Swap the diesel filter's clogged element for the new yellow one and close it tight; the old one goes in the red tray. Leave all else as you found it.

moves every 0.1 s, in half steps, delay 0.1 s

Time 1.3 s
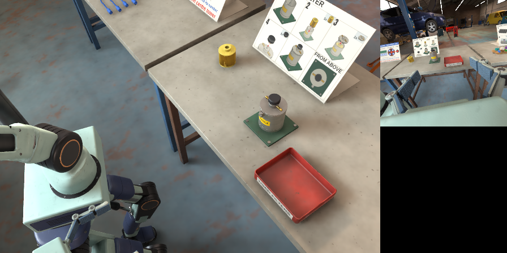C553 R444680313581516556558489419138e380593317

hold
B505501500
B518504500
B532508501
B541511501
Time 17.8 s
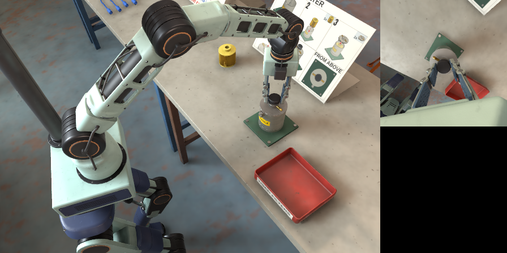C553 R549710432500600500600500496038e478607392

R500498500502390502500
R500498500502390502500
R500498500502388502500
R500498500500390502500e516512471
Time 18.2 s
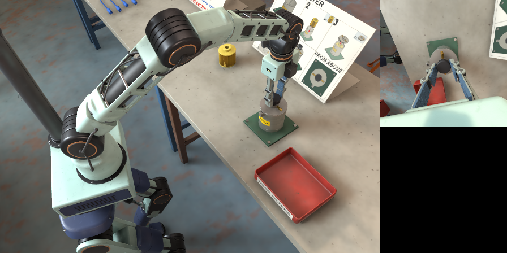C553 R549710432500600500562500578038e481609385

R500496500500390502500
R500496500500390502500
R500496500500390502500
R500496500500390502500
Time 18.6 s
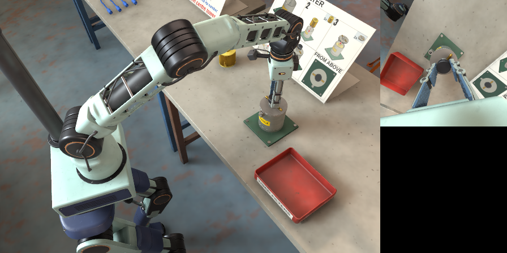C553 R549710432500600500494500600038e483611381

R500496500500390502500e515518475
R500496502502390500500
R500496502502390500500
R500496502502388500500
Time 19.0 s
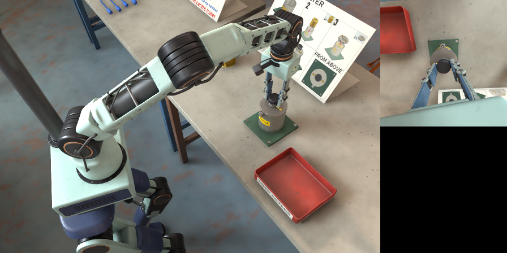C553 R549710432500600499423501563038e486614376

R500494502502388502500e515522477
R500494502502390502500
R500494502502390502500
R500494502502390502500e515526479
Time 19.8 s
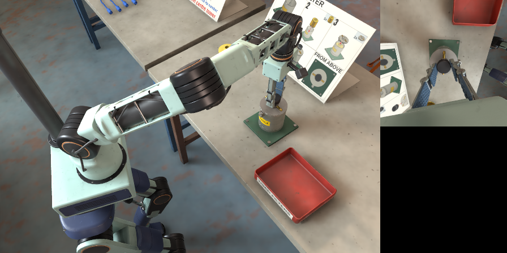C553 R549710431501600500454500411038e492624366

R498492502500390502500
R498492502500390502500
R498492502500388502500e510524490
R498492500500396500500e510524490
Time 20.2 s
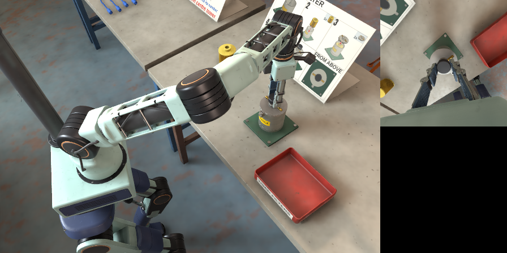C553 R549710432500600500535500406038e495630363

R498492500500412500500e507518493
R498492500500438500500
R498492500500470500500
hold
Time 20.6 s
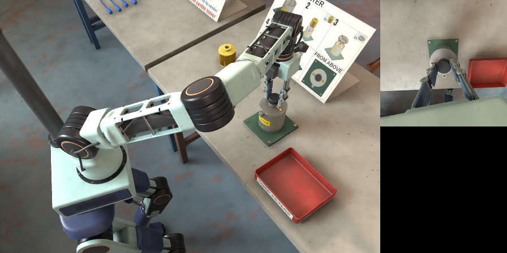C553 R549710432500600500573500432038e496633362

hold
R498492500500500500510
hold
hold
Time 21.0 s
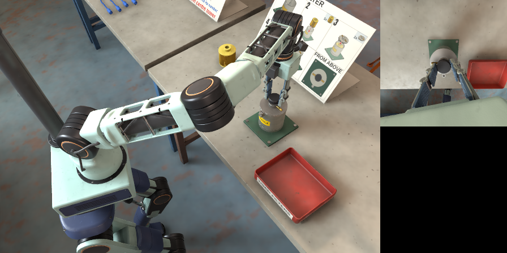C553 R549710432500600500574500432044e496633362

hold
R500504498500506500500
R500502500500532500500
R500500500500564500500
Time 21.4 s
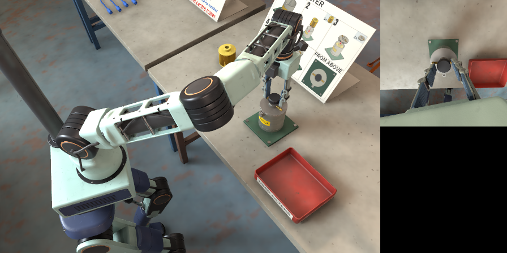C553 R549710431500600500570500429048e495632361

R500500502500588500500e494484509
R500502500500602500500
R500500500500608500500
R500500500500610500500e491480512
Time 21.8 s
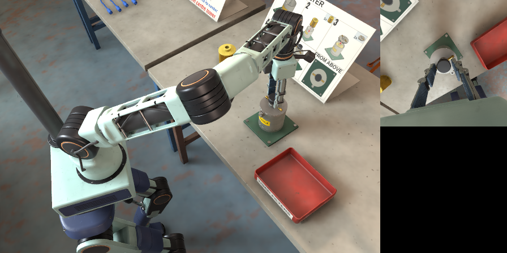C553 R549710432500600500509500400048e494629363

R500500500500610500500
R500500498500610500500
R500498500500612500500e489478516
R500500502498612500500
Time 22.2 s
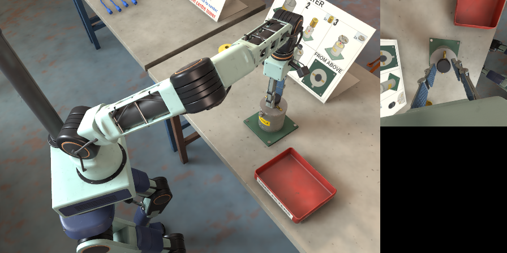C553 R549710432500600500425500434048e491622367

R500502500498610500500
R500500500500610500500e489480516
R500500500500610500500
R500500500500610500500
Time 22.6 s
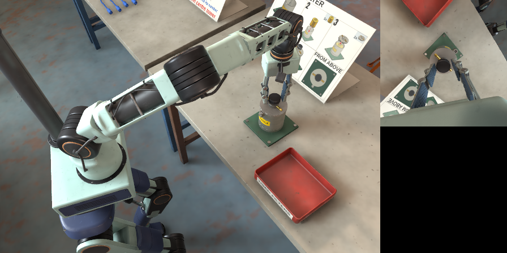C553 R549710432500600500400500500048e489619371

R500500502500610500500e488482518
R500500498498610500500
R500500498498612500500
R500500502500610498500e486484520
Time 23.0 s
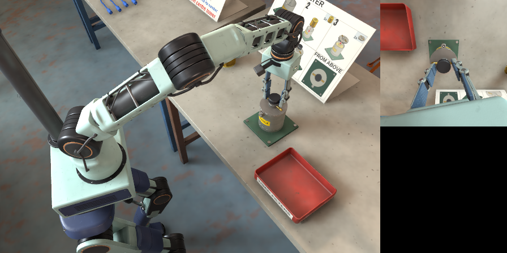C553 R549710432500600500433500574048e487615375

R500500500500610498500
R500500498498612500500
R500500500498610500500
R500500500500610500500e490488520
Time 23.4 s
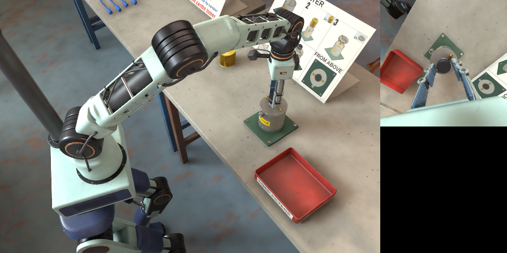C553 R549710432500600500521500598048e483611382

R500500500500610500500
R500500500500610500500
R500500502498610498500
R500500500498610498500e488492520
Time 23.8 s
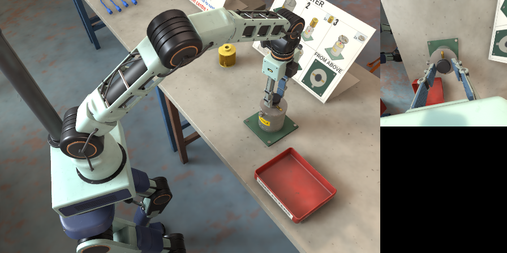C553 R549710432500600500581500559048e481609386

R500502500500610500500
R500500498500610500500
R500500500498610500500
R500500500498606500500
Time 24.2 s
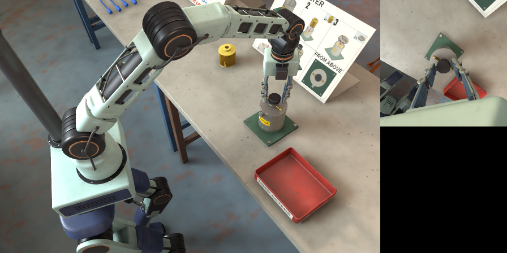C553 R549710432500600500598500480048e478608391

R500500500498596500500
R500500500498578500500e493498513
R500500500500546498500
hold
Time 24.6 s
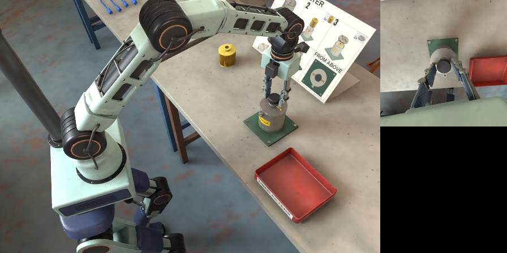C553 R549710432500600500566500425048e476607396

R500500500500502500500
R500500502500500500460
R500500500500500500460
R500500500500500500460
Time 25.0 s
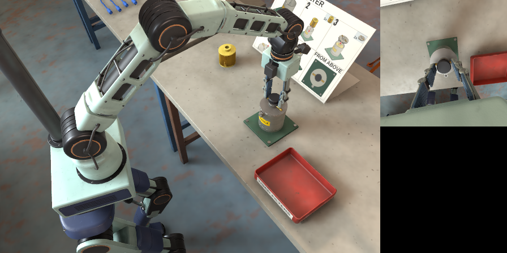C553 R549710432500600500564500423040e476607396

R500500500500500500460
hold
hold
R500500500500494500500
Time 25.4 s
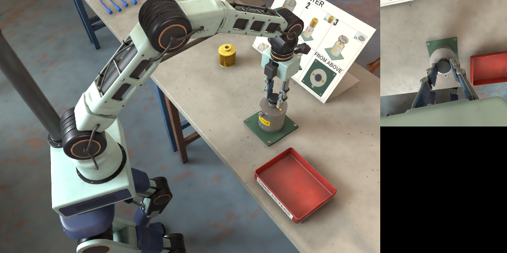C553 R549710432500600500563500423038e476607396

R500500500500466500500
R500500500500436500500
R500500500500412502500
R500500500500398502500
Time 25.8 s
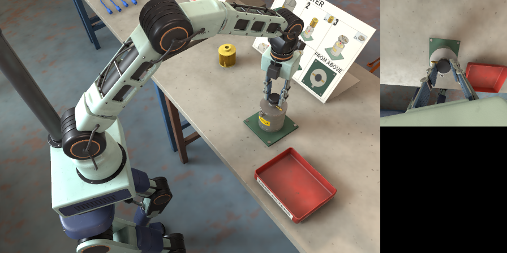C553 R549710432500600500585500448038e477607394

R500500500502390500500
R500500500502390502500e515508468
R500500500502390502500
R500498500502390502500
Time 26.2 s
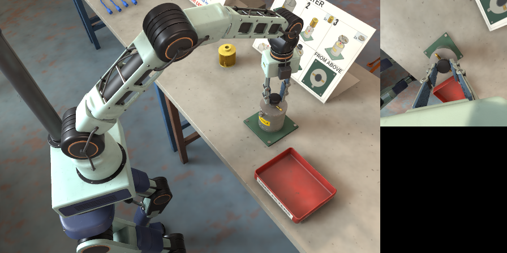C553 R549710432501600500593499536038e480608388

R500498500502388502500
R500498500500390502500e516514473
R500498500500390502500
R500498500500390502500
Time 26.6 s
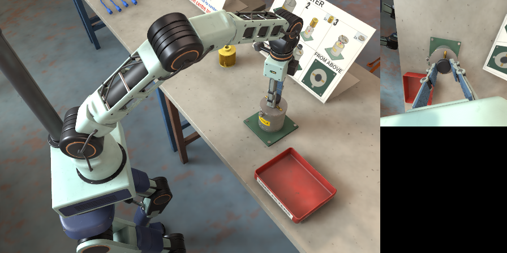C553 R549710432501600500545500589038e481609384

R500498500500390502500
R500498500500390502500
R500498500500388502500e517518475
R500496502500390502500
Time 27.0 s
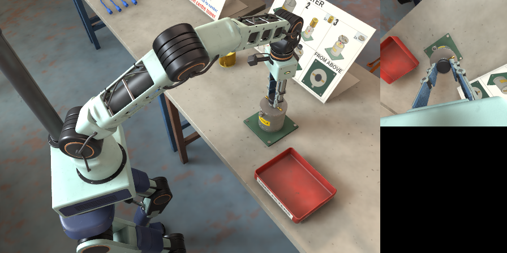C553 R549710432500600500464500593038e484612379

R500496502500390502500
R500496502500388500500
R500496500502390500500e515522475
R500496500502390502500
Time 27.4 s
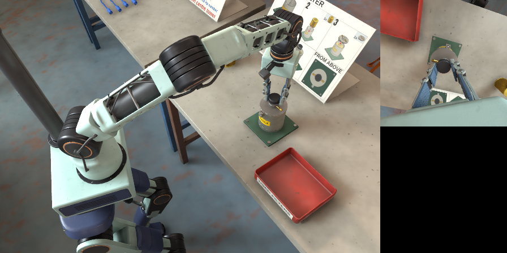C553 R549710432500600500404500526038e488617372

R500496502502390502500
R500496502502390502500
R500494502502388502500e515524479
R500494502500388502500
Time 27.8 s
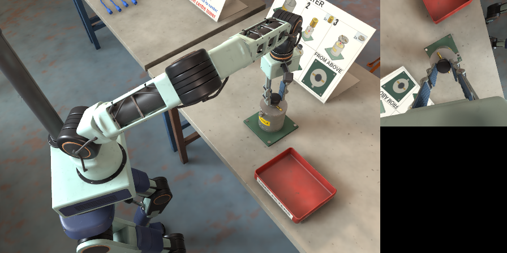C553 R549710432501600500411501455038e490620369

R500494502500390502500
R500494502500390502500e513526486
R500494500500390502500
R500494500500390502500
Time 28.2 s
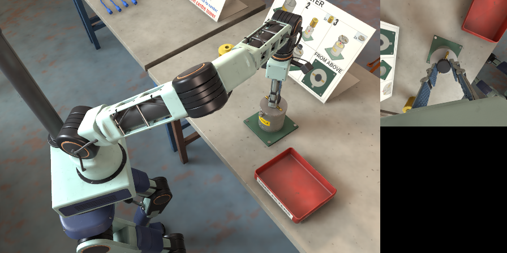C553 R549710431500600500483500401038e493626364

R500494500500390502500e510526490
R500494502500392500500
R500492502500404500500
R500492500500422500500
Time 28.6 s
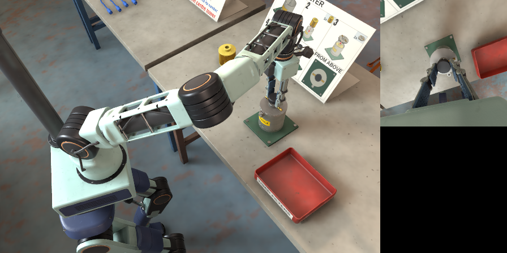C553 R549710431500600500551500414038e495630362

R500492500500454500500e505510497
R500492500500484500500
hold
R500492500500500500500
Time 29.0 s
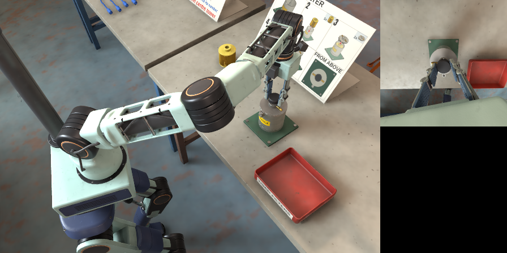C553 R549710431500600500573500432038e496633361

R500492500500500500511
hold
hold
hold
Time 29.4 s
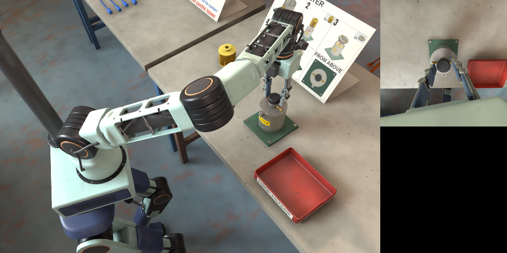C553 R549709431500600500574500432049e496632362

R498504500500506500500
R498502500500532500500
R500500500500564500500
R500500500500588500500e494484509
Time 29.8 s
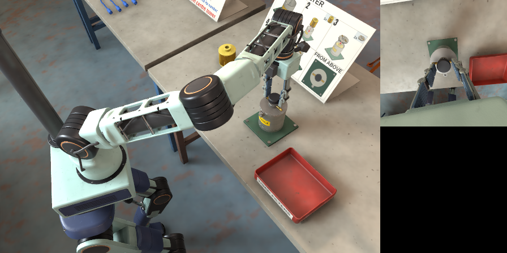C553 R549709431500600500561500421049e495632362

R500502500500602500500
R500502500500608500500
R500500500500612500500e491478512
R500498500500610500500
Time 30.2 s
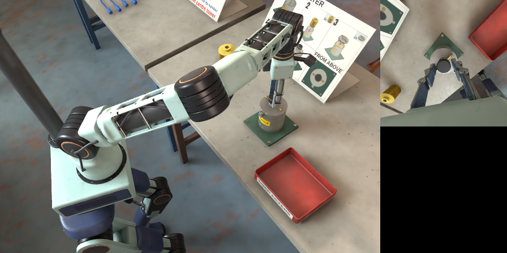C553 R549709432500600500489500401049e493627364

R500500500498610500500
R498500500498612500500e490480516
R500500502500610500500
R500500498500610500500
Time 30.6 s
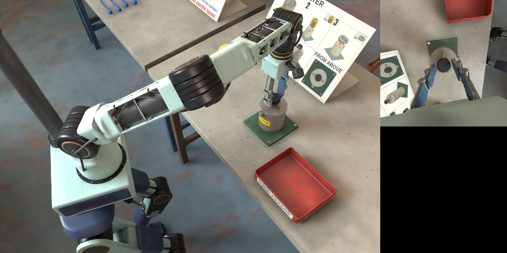C553 R548709432500600500419500442049e491622367

R500500500500610500500
R500500502500610500500e488482518
R500500500498612500500
R500500500498610500500
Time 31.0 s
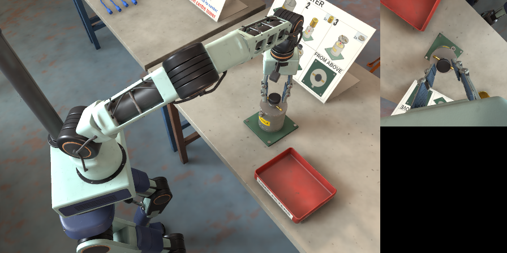C553 R549709432500600500402500521049e489618371

R500500500500610498500e488482518
R500500500500610500500
R500500500500612500500
R500500502498610500500
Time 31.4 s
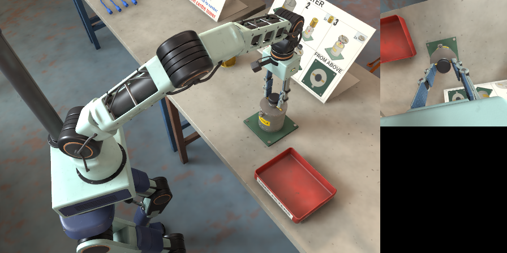C553 R549710432500600500459500591049e485613378

R500500500498610500500e488486520
R500500498500610498500
R500502498500612498500
R500500502500610500500
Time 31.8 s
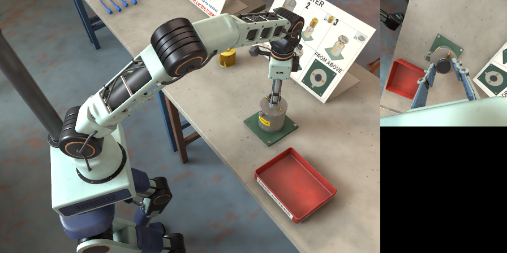C553 R549710432500600500540500592049e482610383

R500500500498610500500
R500500498498610500500e489494522
R500500500500610500500
R500502500500612500500
